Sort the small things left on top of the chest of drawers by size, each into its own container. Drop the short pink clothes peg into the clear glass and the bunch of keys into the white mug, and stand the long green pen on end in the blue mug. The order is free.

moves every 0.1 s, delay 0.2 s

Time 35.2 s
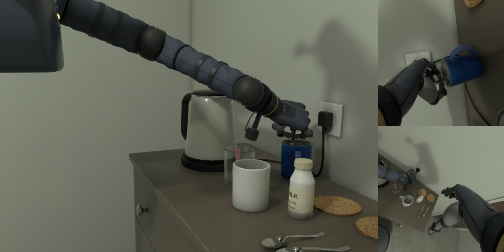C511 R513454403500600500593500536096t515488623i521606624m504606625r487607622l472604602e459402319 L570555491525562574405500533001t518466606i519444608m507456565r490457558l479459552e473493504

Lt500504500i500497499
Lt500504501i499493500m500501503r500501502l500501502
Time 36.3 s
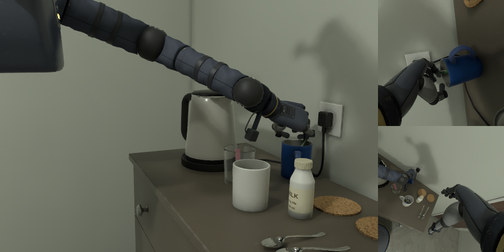C511 R513454403500600500593500536096t515488623i521606624m504606625r487607622l472604602e459402319 L570555491525562574405500533009t517470606i518436608m506457574r490459564l478461559e473493504

L499483494r500501501
L497474491r500501501
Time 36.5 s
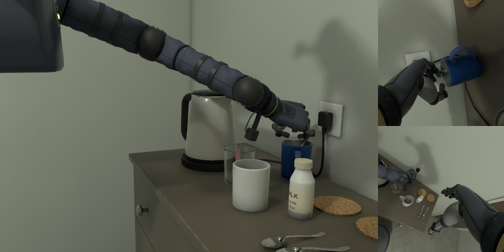C511 R513454403500600500593500536096t515488623i521606624m504606625r487607622l472604602e459402319 L570554491526561575405500533009t517470606i518436608m506457574r490459565l478461559e473493504

L495467490t500505500i499496500r500501501
L494461488t499512501i498488500e503480509
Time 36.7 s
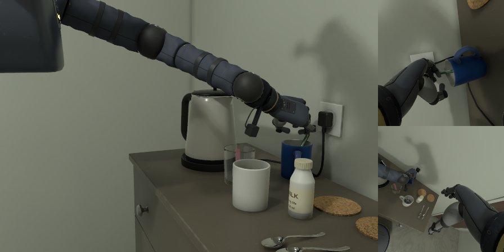C511 R513454403500600500593500536096t515488623i521606624m504606625r487607622l472604602e459402319 L570549489526561575406500533009t517470606i518436608m506457574r490459565l478461559e473490506

L493457489499500500500t497512501i498488500e504475510
L493455493498500501500t498508500
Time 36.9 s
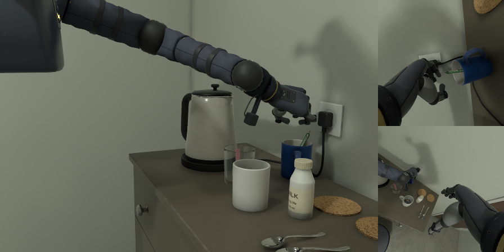C511 R513454403500600500593500536096t515488623i521606624m504606625r487607622l472604602e459402319 L568540487526561575406500533016t517475607i517431608m506457574r490460566l478461559e474486508

L492457499498500501500
L492468512497499502500t501501500
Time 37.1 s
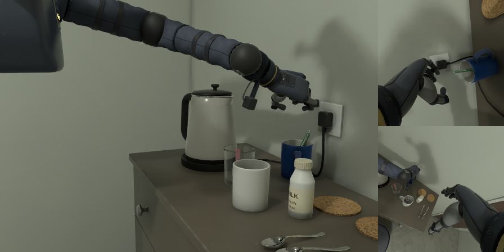C511 R513454403500600500593500536096t515488623i521606624m504606625r487607622l472604602e459403319 L566528485526563573406501533028t515483607i516423608m506457574r490460566l478461559e474481511

L494483522496500502500t501500500
L496496524496500502500
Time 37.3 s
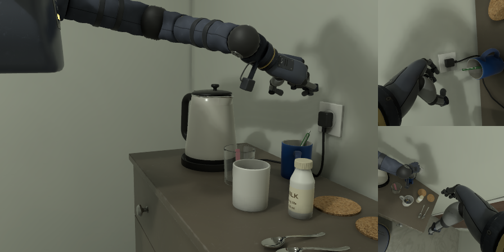C511 R513454402500600500593500536096t515488623i521606624m504606625r487607622l472604602e459403319 L565522488525565572406500533028t516483607i516423608m506457574r490460566l478461559e473477515

L498504519496500501500
L500505510
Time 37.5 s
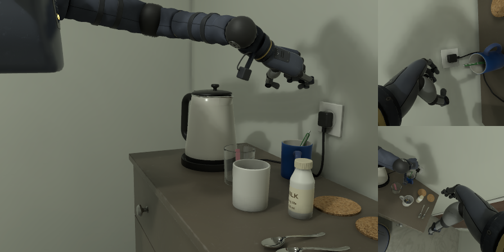C511 R513454403500600500593500536096t515488623i521606624m504606625r487607622l472604602e459403319 L564522493525567570406500533028t516483607i516423608m506457574r490460566l478461559e471476519

hold
hold
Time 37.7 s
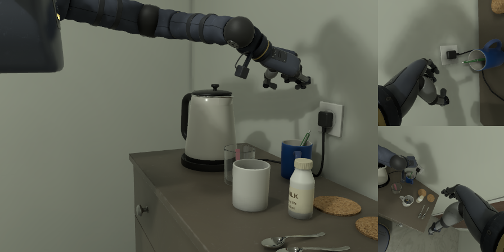C511 R513454403500600500593500536096t515488623i521606624m504606625r487607622l472604602e459403319 L564523495525568569406500533028t516483607i516423608m506457574r490460566l478461559e469477521

hold
hold
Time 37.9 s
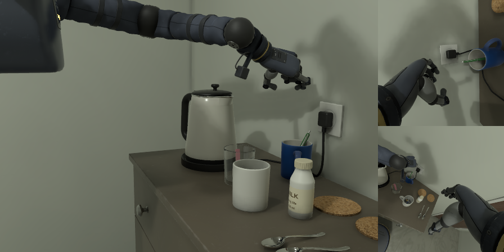C511 R513454403500600500593500536096t515488623i521606624m504606625r487607622l472604602e459403319 L564523494525568569406500533028t516483607i516423608m506457574r490460566l478461559e469477521

hold
hold
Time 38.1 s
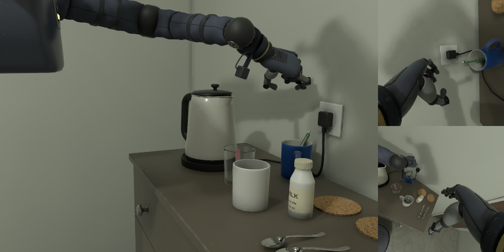C511 R513454403500600500593500536096t515488623i521606624m504606625r487607622l472604602e459403319 L564523494525568569406500533028t516483607i516423608m506457574r490460566l478461559e469477521

hold
hold
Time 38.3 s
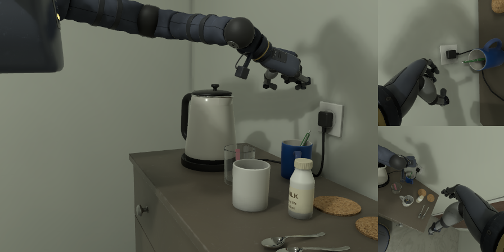C511 R513454403500600500593500536096t515488623i521606624m504606625r487607622l472604602e459403319 L564523494525568569406500533028t516483607i516423608m506457574r490460566l478461559e469477521

hold
hold
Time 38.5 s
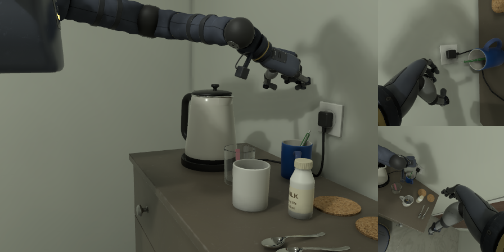C511 R513454403500600500593500536096t515488623i521606624m504606625r487607622l472604602e459403319 L564523494525568569406500533028t516483607i516423608m506457574r490460566l478461559e469477521

hold
hold
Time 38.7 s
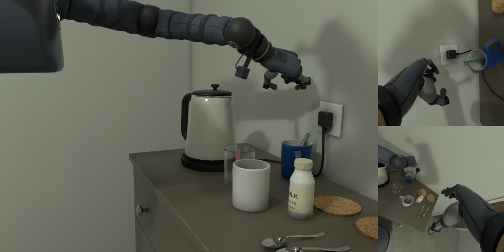C511 R513454403500600500593500536096t515488623i521606624m504606625r487607622l472604602e459403319 L564523494525568569406500533028t516483607i516423608m506457574r490460566l478461559e469477521

hold
hold
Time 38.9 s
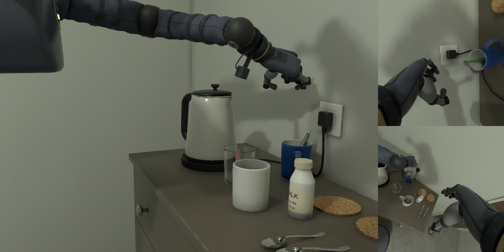C511 R513454403500600500593500536096t515488623i521606624m504606625r487607622l472604602e459403319 L564523494525568569406500533028t516483607i516423608m506457574r490460566l478461559e469477521

hold
hold
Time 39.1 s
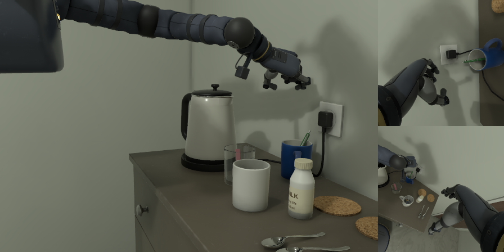C511 R513454403500600500593500536096t515488623i521606624m504606625r487607622l472604602e459403319 L564523494525568569406500533028t516483607i516423608m506457574r490460566l478461559e469477521

done
